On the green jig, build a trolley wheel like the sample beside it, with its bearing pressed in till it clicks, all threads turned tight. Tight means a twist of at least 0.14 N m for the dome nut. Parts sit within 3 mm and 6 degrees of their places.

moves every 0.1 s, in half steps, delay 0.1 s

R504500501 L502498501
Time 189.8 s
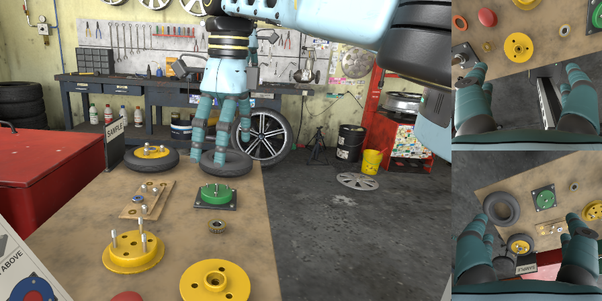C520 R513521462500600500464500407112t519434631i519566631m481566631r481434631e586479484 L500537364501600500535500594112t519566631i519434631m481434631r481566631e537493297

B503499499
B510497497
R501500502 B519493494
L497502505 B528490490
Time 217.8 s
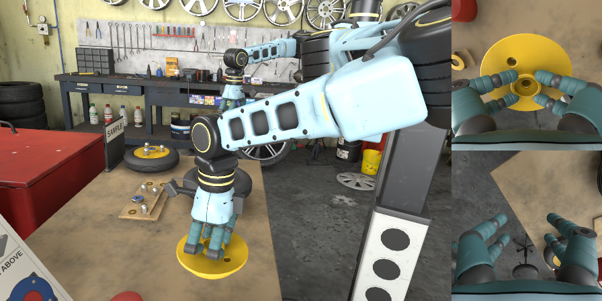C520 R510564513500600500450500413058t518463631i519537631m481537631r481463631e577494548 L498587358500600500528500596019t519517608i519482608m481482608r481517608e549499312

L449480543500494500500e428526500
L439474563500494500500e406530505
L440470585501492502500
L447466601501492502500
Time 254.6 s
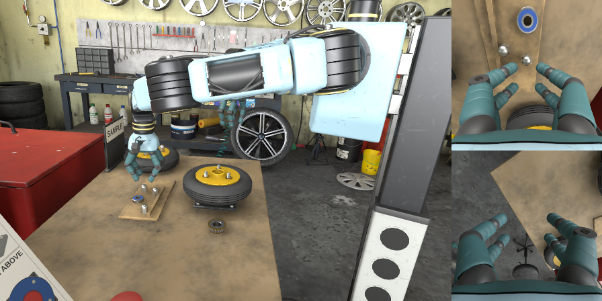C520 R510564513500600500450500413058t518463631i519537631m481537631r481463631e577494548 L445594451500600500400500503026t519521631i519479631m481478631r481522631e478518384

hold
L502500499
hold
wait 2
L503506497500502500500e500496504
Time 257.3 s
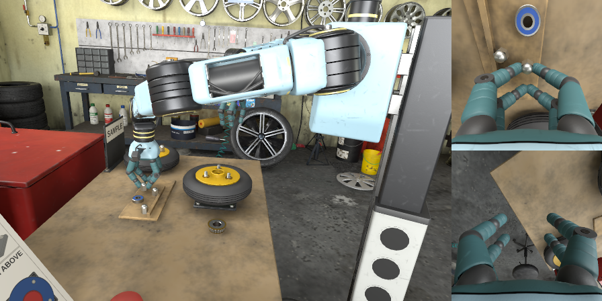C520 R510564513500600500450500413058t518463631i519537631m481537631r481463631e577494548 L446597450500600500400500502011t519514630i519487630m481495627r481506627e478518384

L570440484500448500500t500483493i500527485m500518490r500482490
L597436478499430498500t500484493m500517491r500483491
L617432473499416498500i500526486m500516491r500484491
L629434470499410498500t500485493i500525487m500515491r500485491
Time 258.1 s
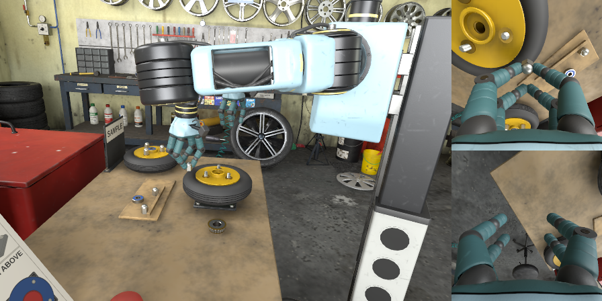C520 R510564513500600500450500413058t518463631i519537631m481537631r481463631e577494548 L477578443499600500429499430011t519514630i519487631m481495627r481506628e478511368

L550478488498466496500
L528488494
Li500522489m500512493
Lr500488493
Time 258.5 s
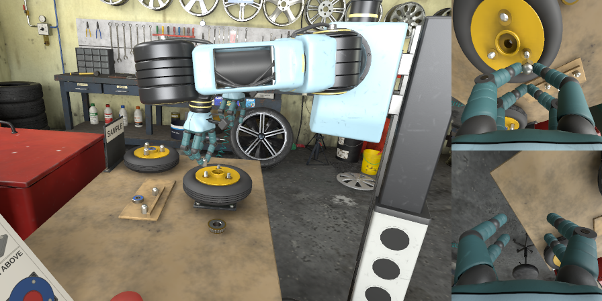C520 R510564513500600500450500413058t518463631i519537631m481537631r481463631e577494548 L485574441500600500443500418011t519514630i519487631m481495628r481506628e478511366

Lt500488495i500521490m500511494r500488494
hold
L502502499
L506510495
L510520493
L510526493e501506502
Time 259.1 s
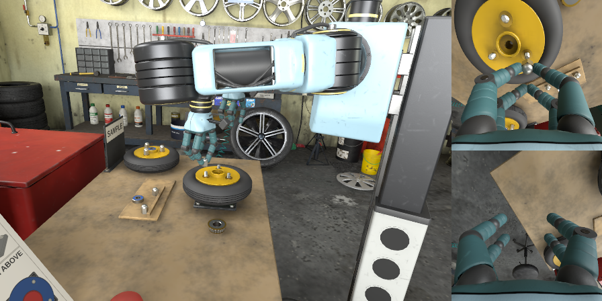C520 R510564513500600500450500413058t518463631i519537631m481537631r481463631e577494548 L486575441500600500443500418011t519514630i519487631m481495628r481506628e478511365

L507526497e500504504
L504524498
L502522499
L502514499
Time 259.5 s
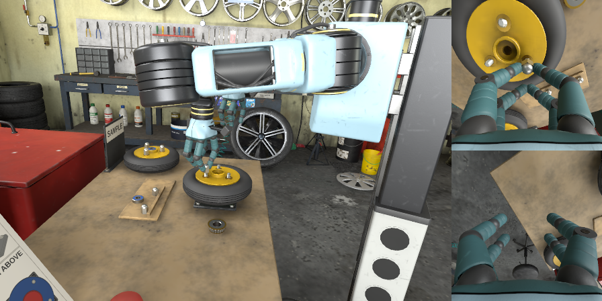C520 R510564513500600500450500413058t518463631i519537631m481537631r481463631e577494548 L487580441500600499443500418011t519514630i519487631m481495628r481506628e478512366

hold
L501504497
hold
hold
L506504504500548500500
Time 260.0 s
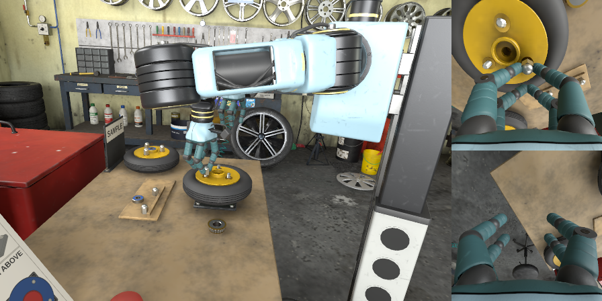C520 R510564513500600500450500413058t518463631i519537631m481537631r481463631e577494548 L487581441500600500443500418011t519514630i519487631m481495628r481506628e478512366

L512504508501598502500
L520504511501636502500
L523504507501648502500e497492517
L525504502500650500500t500487495i500522489m500512493r500487493e497490512
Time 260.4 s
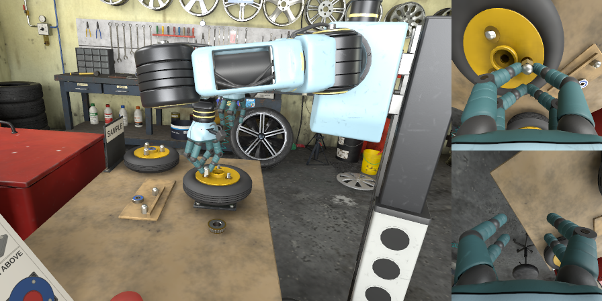C520 R510564513500600500450500413058t518463631i519537631m481537631r481463631e577494548 L489581442500600500409500458011t519514630i519487631m481495628r481506628e478512368

L525504497500650500500e497488508
L525504493500652500500e498490501
L524502489501652502500e499488498
L521502484501652502500
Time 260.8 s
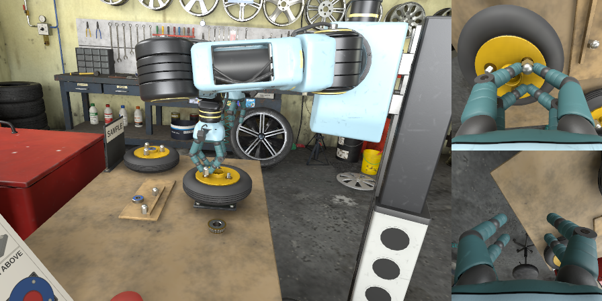C520 R510564513500600500450500413058t518463631i519537631m481537631r481463631e577494548 L493581442500600500410500544011t519514630i519487630m481495627r481506628e478510369

L517502479500652500500
L512502477500652500500
L508502474500652500500
L502502475500652500500e504488480
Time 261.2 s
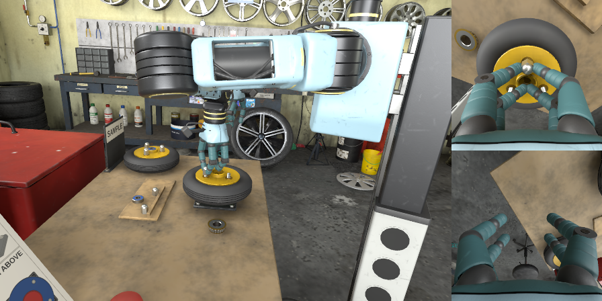C520 R510564513500600500450500413058t518463631i519537631m481537631r481463631e577494548 L495581439500600500477500597011t519514630i519487630m481495627r481506628e478508366

L497502475500652500500e504482480
L492502477500652500500
L488502479500650500500
L485502482500650500500
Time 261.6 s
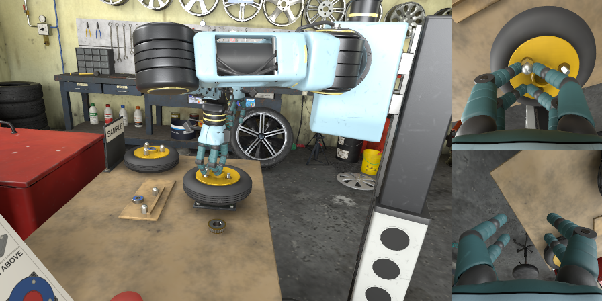C520 R510564513500600500450500413058t518463631i519537631m481537631r481463631e577494548 L494581435500600501552500586011t519514630i519487630m481495627r481506628e479506363

L482502489498652501500
L480502494498652501500
L479502498498652501500e497488503
L479502503498652501500e499490512
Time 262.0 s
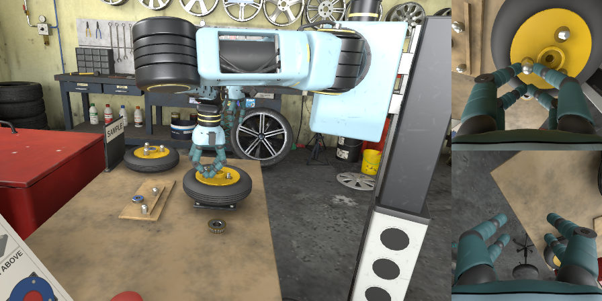C520 R510564513500600500450500413058t518463631i519537631m481537631r481463631e577494548 L490581433500600500600500504011t519514630i519487630m481495627r481506628e479504360

L482502508498652501500e496490515
L483502512498652501500e495490518
L487502515498644501500
L492502510500604500500
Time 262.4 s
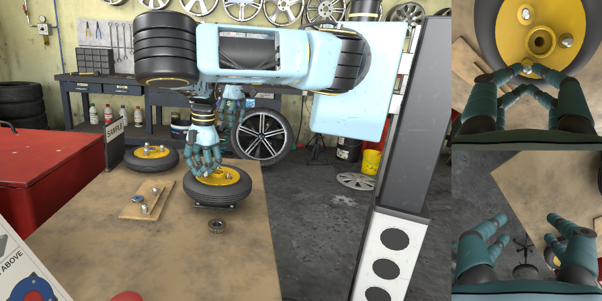C520 R510564513500600500450500413058t518463631i519537631m481537631r481463631e577494548 L487581434500600500574500433011t519514630i519487631m481495627r481506628e479503362

hold
L500502500500520500500
hold
hold
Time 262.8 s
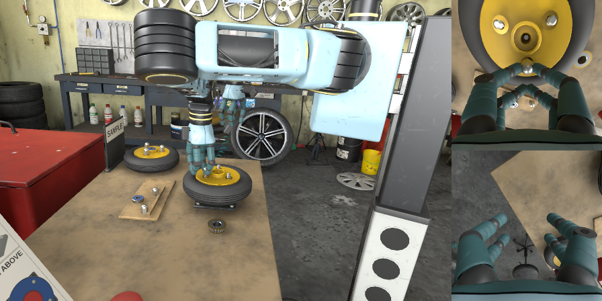C520 R510564513500600500450500413058t518463631i519537631m481537631r481463631e577494548 L486581436500600500538500407011t519514630i519487631m481495627r481506628e479502363

hold
L503500497t500494498i500512495m500506497r500494497
L503498497498498501500t500499500i500499500m500499500r500499500
L503498497498496501500t500502500i500498500m500498500r500502500
L505498496500488500500t500504500i500497500m500496500r500504500
L507498492500452500500t500504500i500497500r500504500
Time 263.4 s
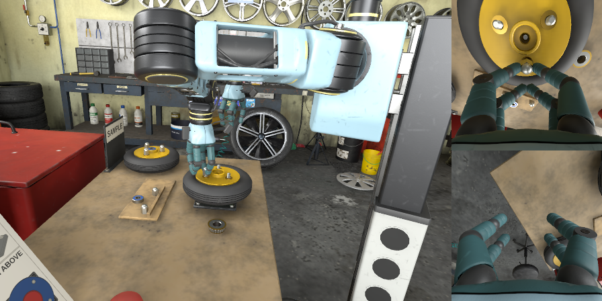C520 R510564513500600500450500413058t518463631i519537631m481537631r481463631e577494548 L486581436500600500539500408015t519516630i519484631m481493628r481508628e478502363

L511498486500408500500
L515498484500374500500t500499500
L519500485500360500500t500500501i500498500m500493502r500506501e504506489
L522500490500354500500e501506493
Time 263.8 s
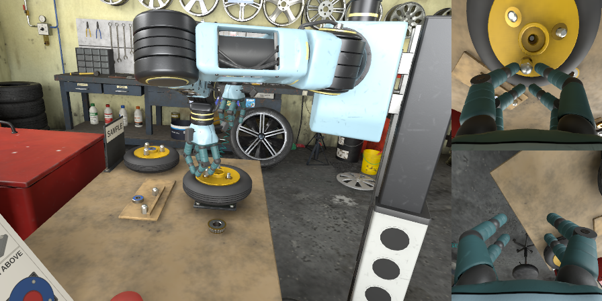C520 R510564513500600500450500413058t518463631i519537631m481537631r481463631e577494548 L488580434500600500580500440020t519518630i519482631m481490628r481511628e479503361

L524500494500352500500m500493502e501504497
L526498499502352499500t500501500i500499500m500495501r500504501e498506501
L526498504502352499500t500501500m500496501r500504502
L524498509500352500500t500502500m500496501r500504502
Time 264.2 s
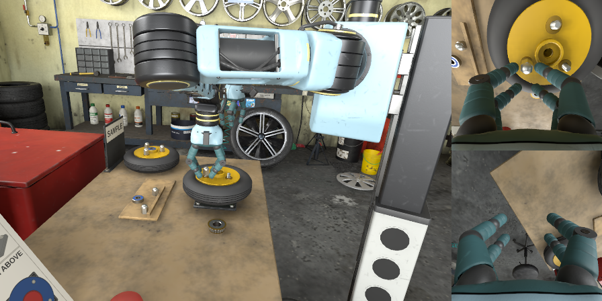C520 R510564513500600500450500413058t518463631i519537631m481537631r481463631e577494548 L491581433500600500599500511022t519519631i519480631m481484630r481516629e479504361

L521500512500352500500
L516500517500352500500
L513500518500352500500e495512522
L507500521502352499500r500501500e496508524
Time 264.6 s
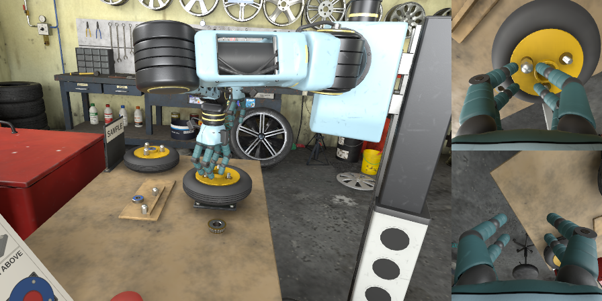C520 R510564513500600500450500413058t518463631i519537631m481537631r481463631e577494548 L494580435500600500556500583025t519521631i519480631m481480631r481520631e479506363

L504500523502352499500e496508524
L497500523500352500500e495508522
L494498520500352500500
L489498518500352500500
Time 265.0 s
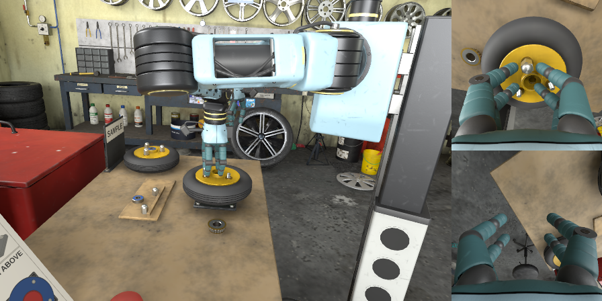C520 R510564513500600500450500413058t518463631i519537631m481537631r481463631e577494548 L495581439500600500472500596025t519521631i519480631m481480631r481520631e478507366

L485500516500352500500
L481500511500352500500
L478500505500352500500e500508500
L478498501500352500500e501506497
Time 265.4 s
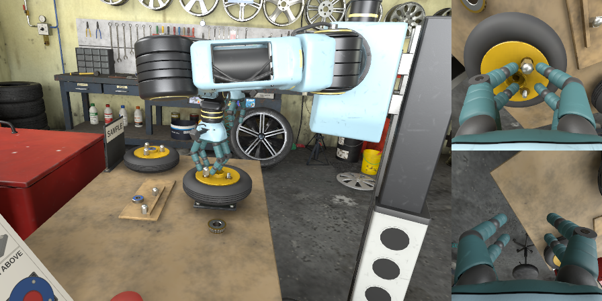C520 R510564513500600500450500413058t518463631i519537631m481537631r481463631e577494548 L492581442500600500408500540025t519521631i519480631m481480631r481521631e478510369

L479498497501352502500e502508495
L481500491501352502500e502506486
L483500488500360500500
L488500488502400499500
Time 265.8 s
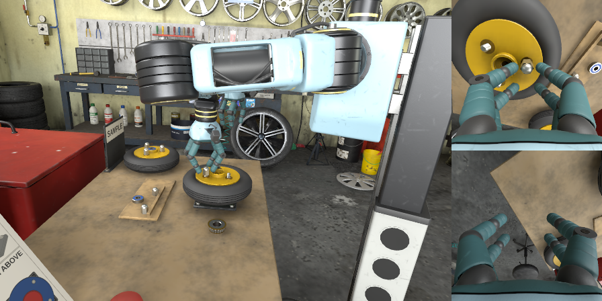C520 R510564513500600500450500413058t518463631i519537631m481537631r481463631e577494548 L489580442500600499410499456025t519521631i519480631m481480631r481521631e478511368

hold
L499498498500482500500
L502498499
hold
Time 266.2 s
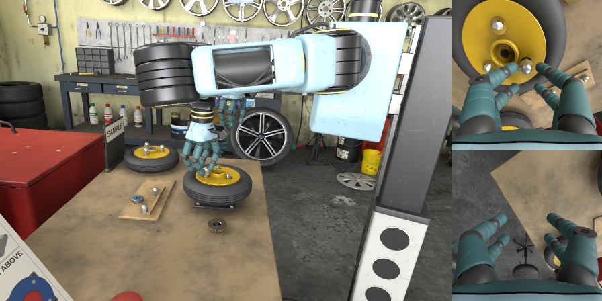C520 R510564513500600500450500413058t518463631i519537631m481537631r481463631e577494548 L487581441500600500438500422025t519521631i519480631m481480631r481521631e478512366

hold
L502500499501502502500t500495500i500505500m500504500r500495500
hold
L502500499500504500500t500495500i500505500m500504500r500495500
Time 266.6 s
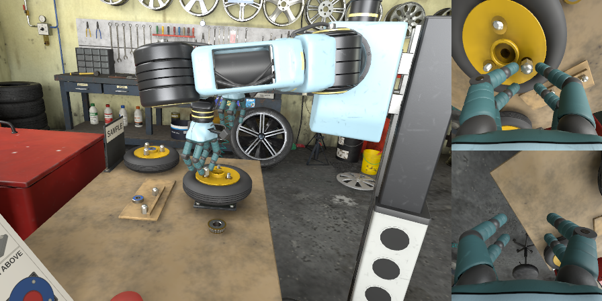C520 R510564513500600500450500413058t518463631i519537631m481537631r481463631e577494548 L487581441500600500438500422021t519518631i519482631m481481631r481519631e478512366

L503498501500512500500t500496500i500504500m500504500r500496500
L508498503500550500500t500492497i500512495m500511496r500488495
L514500507500592500500t500483492i500526487m500525488r500475487
L519500509500628500500t500479488i500533480m500530482r500470481
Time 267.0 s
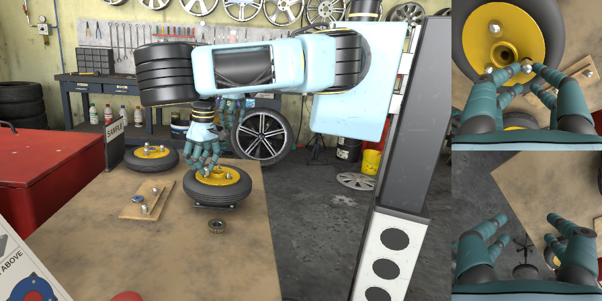C520 R510564513500600500450500413058t518463631i519537631m481537631r481463631e577494548 L487581441500600500426500433013t519514631i519485631m481489629r481510629e478512366

L525498506500642500500t500483491i500528484m500518489r500481489e496488515
L527498501500648500500t500484493i500527487m500516492r500484492
L527498497500650500500i500526487m500515492r500485492
L524496491500650500500i500525487
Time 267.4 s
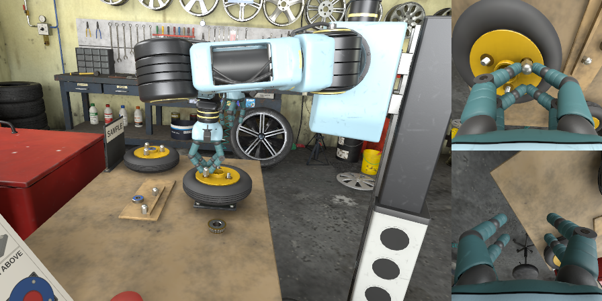C520 R510564513500600500450500413058t518463631i519537631m481537631r481463631e577494548 L491581442500600500400500509011t519514630i519487630m481494627r481505627e478510368

L523498487501650502500t499484494i500524488m500514493r500486493
L520498482501650502500t499485494i500522489m500512493r500488493e501486493
L517498479501650502500t500486494i500521490m500511494r500489494e502486490
L512498477498650501500t500487495i500519491m500510495r500490495e501486484
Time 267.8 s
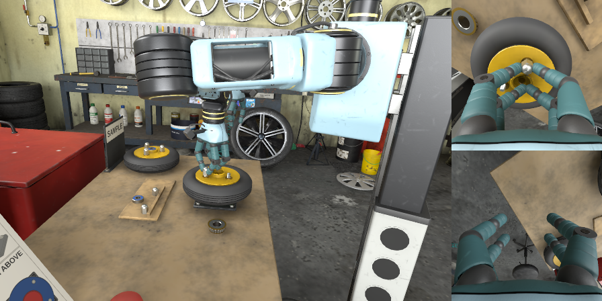C520 R510564513500600500450500413058t518463631i519537631m481537631r481463631e577494548 L494581440500600501444499583011t518514630i519487631m481494627r481505627e478509367

L506498475498650501500t500488495i500517492m500508496r500492496e502484481
L502498475498650501500t500489496i500517493m500507497r500493497
L496498476500650500500i500516493
L492498477500650500500t500490496m500506497r500494497
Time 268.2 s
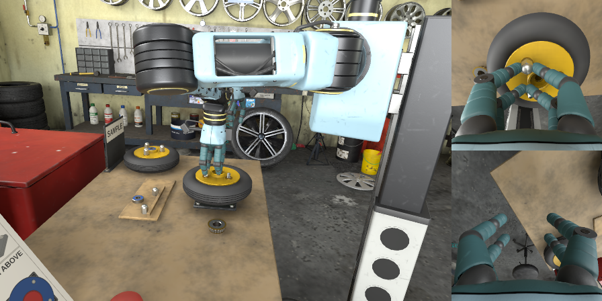C520 R510564513500600500450500413058t518463631i519537631m481537631r481463631e577494548 L495581436500600500539500592012t519514630i519486631m481493628r481505628e478506364

L486498480500650500500i500515494
L484498485500650500500t499491497i500514494m500505498r500495498
L482498489500650500500e500486491
L480498494500650500500m500504498r500496498e501486497
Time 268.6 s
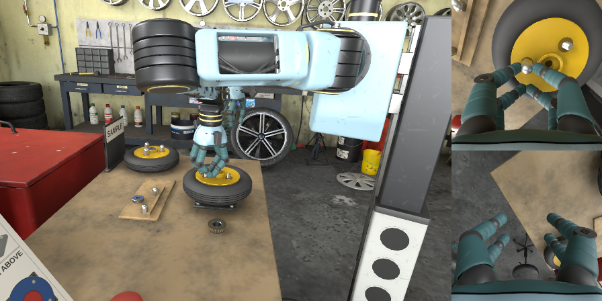C520 R510564513500600500450500413058t518463631i519537631m481537631r481463631e577494548 L492581433501600500596499529012t519514631i519486631m481493628r481506628e479505360

L479496498501650502500t500492497i500513494e500486500
L480498505501650502500t500493498i500512495m500503499r500497499e498490510
L480498509501650502500m500502499r500498499e497492517
L484498514501650502500t500494498i500512496e496494520
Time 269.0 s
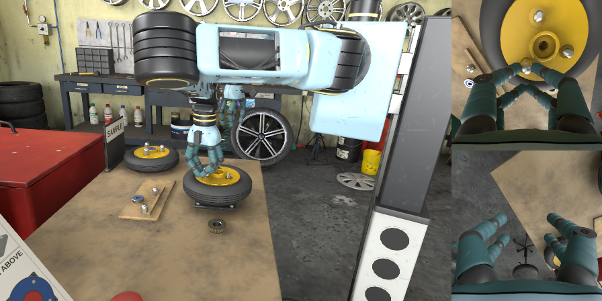C520 R510564513500600500450500413058t518463631i519537631m481537631r481463631e577494548 L488581434501600500589499454012t519514631i519485631m481493628r481506628e479503361

L488498517500642500500i500511496m500501499r500499499e495496522
L492496512500602500500t500495498i500510497m500501500r500501500e496494515
Lt500496498i500509496m500499500
hold
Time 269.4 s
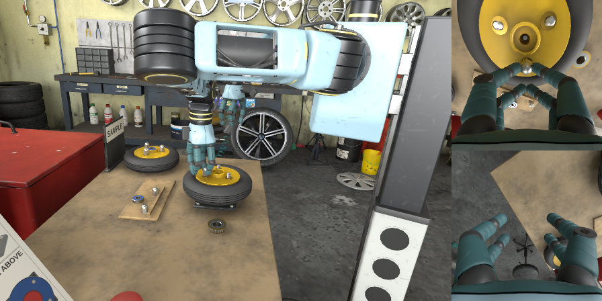C520 R510564513500600500450500413058t518463631i519537631m481537631r481463631e577494548 L486581436501600500534499406013t519514631i519485631m481492628r481507628e478502364

L502498499501504502500t500495498i500510496m500501500r500499500
Lt500493498i500513495m500504499r500496499
Lt500490497i500517493m500508497r500492497
hold
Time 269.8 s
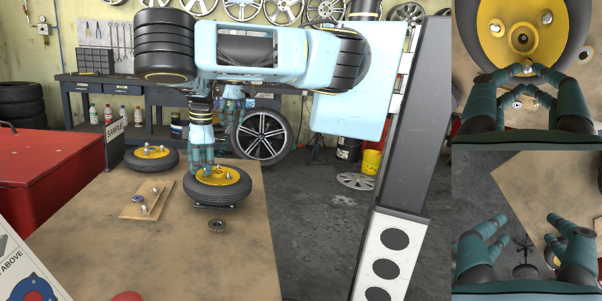C520 R510564513500600500450500413058t518463631i519537631m481537631r481463631e577494548 L486581436500600500531500405012t519514631i519486631m481493628r481506628e478502364

Lt500491497i500515494m500505498r500495498
Lt500494498i500510496m500503499r500497499
Lt500498500i500504499m500501500r500499500
L502498499500498500500t500501500i500499500m500499500r500501500
L501498497500496500500t500503500i500497500m500497500r500503500
L503498497500488500500t500505500i500495500m500495500r500505500
L505498491500452500500t500506499i500494499m500491501r500510501
L509500487500408500500t500504500i500497500m500491502r500510502
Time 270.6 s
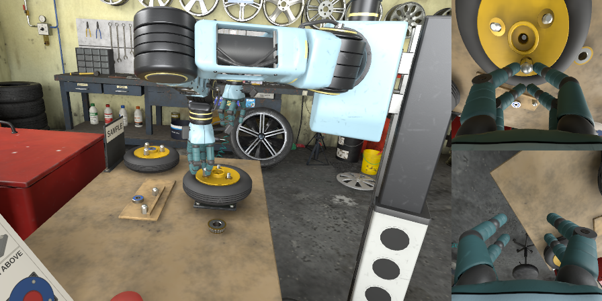C520 R510564513500600500450500413058t518463631i519537631m481537631r481463631e577494548 L486580436500600500533500406018t519517631i519482631m481490629r481508628e478502364

L515500484500374500500m500492502r500509502
L519500485500360500500
L523498487502354499500e503506488
L524498491502352499500r500502501e501506493
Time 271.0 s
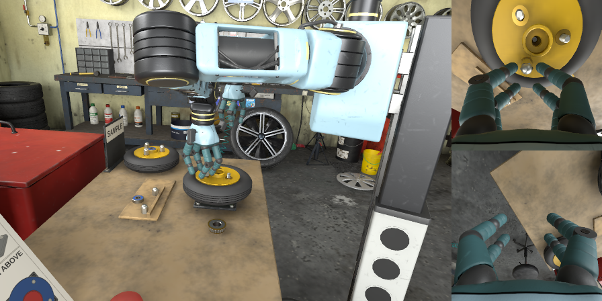C520 R510564513500600500450500413058t518463631i519537631m481537631r481463631e577494548 L488581434500600500588500452026t519521631i519479631m481481631r481519630e479503361

L525500497502352499500e500504500
L525500502500352500500m500499500e499508507
L523500507500352500500e496506511
L521498512499352498500
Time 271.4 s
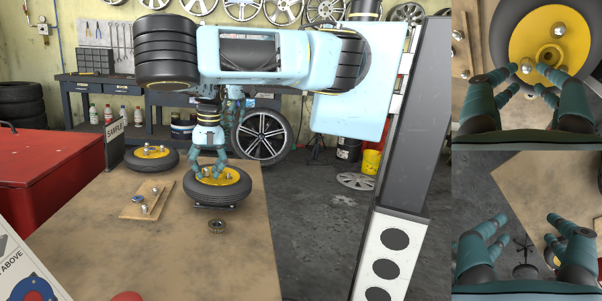C520 R510564513500600500450500413058t518463631i519537631m481537631r481463631e577494548 L492581433500600500597500526026t519521631i519479631m481480631r481520631e479504361

L518500516501352497500
L515498518500352500500
L509500520500352500500
L504498523500352500500e495510522
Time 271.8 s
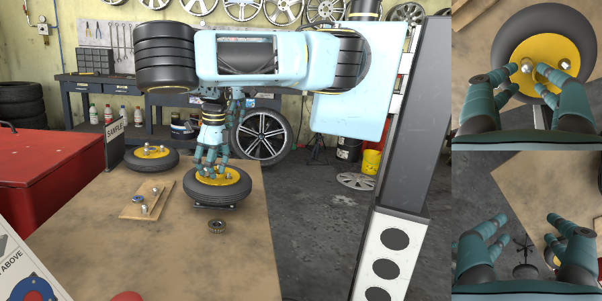C520 R510564513500600500450500413058t518463631i519537631m481537631r481463631e577494548 L495581436500600500543500591026t519521631i519479631m481480631r481521631e479506363

L499500522500352500500e495506522
L495500522500352500500
L490500518500352500500
L488498517500352500500
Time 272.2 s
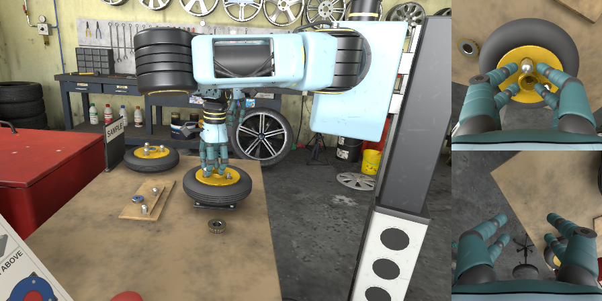C520 R510564513500600500450500413058t518463631i519537631m481537631r481463631e577494548 L495581440500600500458500591026t519521631i519479631m481480631r481521631e478508367

L483498512500352500500
L479500507500352500500e500508504
L477500502501352502500
L479500498501352502500
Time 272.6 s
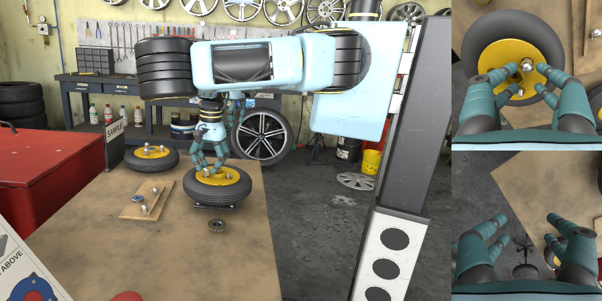C520 R510564513500600500450500413058t518463631i519537631m481537631r481463631e577494548 L491581442500600500401500515026t519521631i519479631m481480631r481521631e478510369

L480498494500352500500
L482498490502360499500
L487500491500400500500
hold
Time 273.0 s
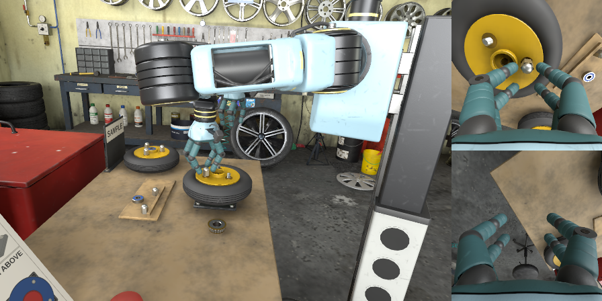C520 R510564513500600500450500413058t518463631i519537631m481537631r481463631e577494548 L488580441500600500423500436026t519521631i519479631m481480631r481521631e478512366

L498500496500482500500
hold
hold
hold
